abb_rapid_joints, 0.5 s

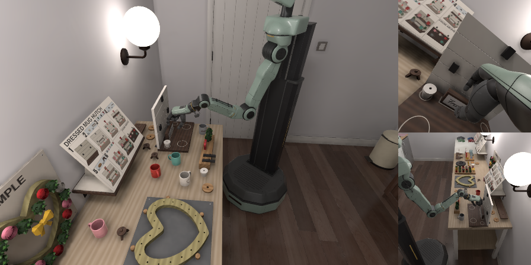R joints 27 13 106 -22 -67 25, 616 -341 124, 23 -25 -94, 57 -75 33, 31, tips 19 22 149, 20 91 150, 8 52 90, -13 48 80. Torso joints 618. Base. Camera 1325 604 896, -58 -58 -58, -70 71 -1
MoveAbsJ [27.1,13.3,105.9,-21.5,-66.5,24.6], vmax, fine, tool0;
g_MoveTo 31.2;
Set_thumb [19.4,21.5,148.7];
Set_index [19.6,91.4,150.1];
Set_middle [7.7,52.3,89.7];
Set_ring [-13.3,48.4,79.7];
Set_torso [617.6];
Set_base [0.0,0.0,0.0];

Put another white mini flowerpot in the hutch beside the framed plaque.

MoveAbsJ [13.2,14.5,107.1,-27.6,-79.3,38.3], vmax, fine, tool0;
g_MoveTo 36.0;
Set_thumb [19.4,17.8,148.7];
Set_index [19.1,93.7,150.1];
Set_middle [7.5,52.5,89.0];
Set_ring [-13.4,48.4,79.8];
